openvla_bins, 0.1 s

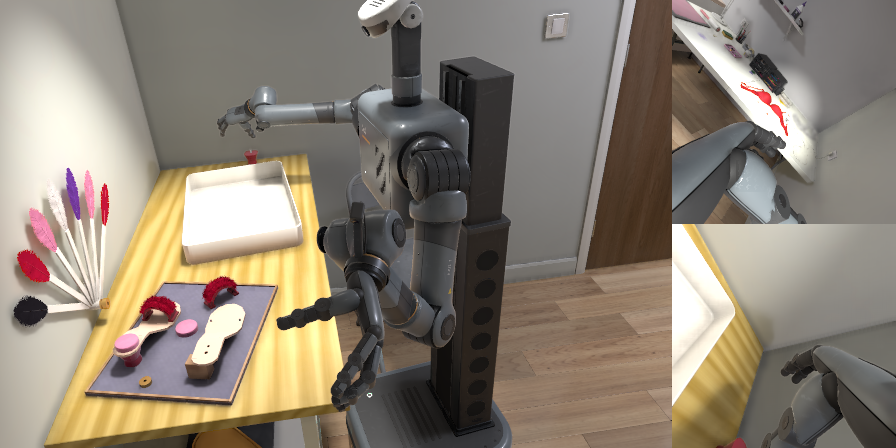R -355 -329 1925, -9 41 91, -99 -13 -4, 92, tips 17 -8 124, 28 100 125, 6 102 125, -13 40 66. L -29 164 666, -80 49 -35, -60 -60 52, 96, tips 17 13 122, 29 -106 123, 6 -107 125, -18 -107 121. Base. Camera 815, -8 -86 -50

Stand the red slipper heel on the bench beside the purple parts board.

130 129 142 126 133 124 198 128 128 128 128 129 128 128 125 128 128 128 128 128 128 128 128 128 128 255 128 128 128 128 128 128 128 128 128 128 128 128 128 128 128
